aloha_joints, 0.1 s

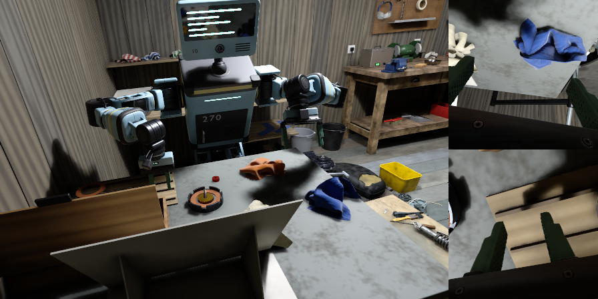R joints 127 54 -100 100 -87 85 46, 530 -309 63, 1 0 -100, -2 -100 0, 41. L joints 113 44 -67 110 -115 90 -127, 588 195 173, 52 -8 -85, 14 99 -1, 110. Torso joints 361. Base. Camera 1360 -221 558, -90 16 -42, 20 98 -7
[1.979, 0.764, -1.173, 1.915, -1.999, 1.569, -2.216, 1.00, 2.223, 0.945, -1.738, 1.740, -1.520, 1.482, 0.805, 0.37, 0.361, 0.000, 0.000, 0.000]

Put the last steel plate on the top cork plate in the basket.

[1.979, 0.764, -1.174, 1.915, -2.000, 1.570, -2.216, 1.00, 2.213, 1.021, -1.734, 1.737, -1.529, 1.488, 0.706, 0.37, 0.361, 0.000, 0.000, 0.000]
